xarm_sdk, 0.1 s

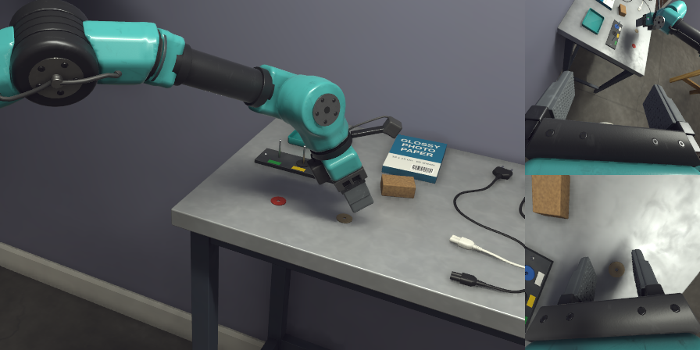R 916 -96 52, 47 6 -88, 13 -99 0, 49. L 507 351 321, 72 -46 -52, -34 -89 31, 94. Camera 658 -1006 608, 9 86 -49, 100 -8 4
right.set_servo_cartesian([915.6, -96.5, 52.4, 179.9, -28.4, 7.3])
right.set_gripper_position(447)
left.set_servo_cartesian([507.1, 350.9, 320.6, 149.0, -52.8, 4.8])
left.set_gripper_position(850)

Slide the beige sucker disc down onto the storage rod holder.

right.set_servo_cartesian([913.6, -96.1, 43.4, 179.9, -28.5, 7.3])
right.set_gripper_position(411)
